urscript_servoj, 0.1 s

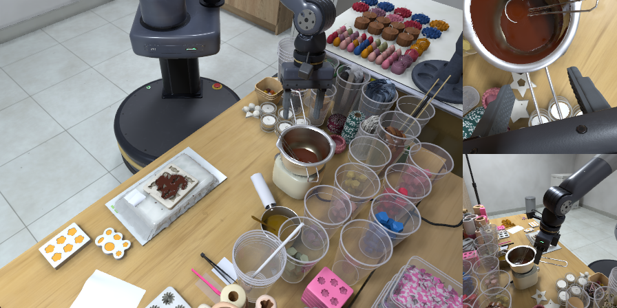R joints -43 54 68 -14 49 52, 516 371 172, 26 -1 -97, -1 -100 0, 64. Torso joints 337. Camera 1127 172 730, -66 3 -75, 4 100 1
servoj([-0.7458, 0.9417, 1.1806, -0.2388, 0.8470, 0.8999])
rq_move(107)
set_torso([0.337])

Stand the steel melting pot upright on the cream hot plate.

servoj([-0.7554, 0.8694, 1.1873, -0.2283, 0.9136, 0.8907])
rq_move(89)
